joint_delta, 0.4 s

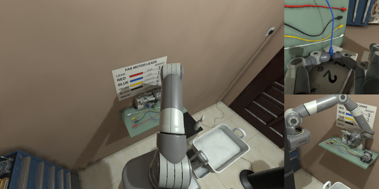R joints 26 63 -13 83 -95 -99 54, 583 -128 63, 4 81 -59, 0 59 81, 4, tips 0 -16 158, 30 111 168, 0 11 161, -30 111 168. Torso joints 909. Base. Camera 13 129 857, 64 -24 -73, -35 -94 0

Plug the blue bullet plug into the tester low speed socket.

R502507504488500492511496t500509495i500497501m500485491r500497501 B500500500
